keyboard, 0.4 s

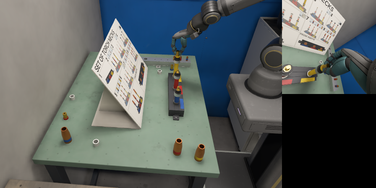R 160 456 824, 1 100 -1, -74 1 67, 7, tips 12 30 105, 20 50 105, 6 50 105. Base. Camera 627, 0 64 77, 100 0 0

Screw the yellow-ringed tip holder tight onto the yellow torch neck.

> a1 e44 x7
